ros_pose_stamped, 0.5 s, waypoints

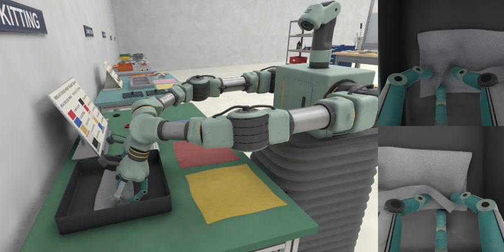R 724 -55 23, 34 1 -94, -46 -87 -17, 34, tips 0 -27 146, 24 14 146, -18 11 145. L 734 97 24, 38 0 -93, 47 -86 19, 33, tips 0 28 146, 23 -13 146, -17 -10 144. Base. Camera 642 705 481, -18 -91 -37, -98 22 -5
right_pose: {position: {x: 0.7239, y: -0.0550, z: 0.0230}, orientation: {x: -0.953, y: 0.249, z: -0.167, w: 0.047}}
right_gripper: {position: 0.0345}
right_thumb: {thumb_x: 0.0000, thumb_y: -0.0273, thumb_z: 0.1464}
right_index: {index_x: 0.0241, index_y: 0.0141, index_z: 0.1457}
right_middle: {middle_x: -0.0176, middle_y: 0.0105, middle_z: 0.1453}
left_pose: {position: {x: 0.7345, y: 0.0972, z: 0.0235}, orientation: {x: 0.946, y: 0.260, z: 0.186, w: 0.049}}
left_gripper: {position: 0.0327}
left_thumb: {thumb_x: 0.0000, thumb_y: 0.0275, thumb_z: 0.1464}
left_index: {index_x: 0.0226, index_y: -0.0127, index_z: 0.1458}
left_middle: {middle_x: -0.0171, middle_y: -0.0096, middle_z: 0.1442}
base: {forward: 0.0000, left: 0.0000, turn_left: 0.000}

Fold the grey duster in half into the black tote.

right_pose: {position: {x: 0.7236, y: -0.0550, z: 0.0239}, orientation: {x: -0.953, y: 0.249, z: -0.167, w: 0.047}}
right_gripper: {position: 0.0552}
right_thumb: {thumb_x: 0.0000, thumb_y: -0.0341, thumb_z: 0.1467}
right_index: {index_x: 0.0298, index_y: 0.0174, index_z: 0.1470}
right_middle: {middle_x: -0.0343, middle_y: 0.0195, middle_z: 0.1474}
left_pose: {position: {x: 0.7332, y: 0.0971, z: 0.0224}, orientation: {x: 0.946, y: 0.260, z: 0.185, w: 0.049}}
left_gripper: {position: 0.0587}
left_thumb: {thumb_x: 0.0000, thumb_y: 0.0341, thumb_z: 0.1465}
left_index: {index_x: 0.0299, index_y: -0.0169, index_z: 0.1469}
left_middle: {middle_x: -0.0387, middle_y: -0.0227, middle_z: 0.1474}
base: {forward: 0.0001, left: 0.0002, turn_left: 0.000}
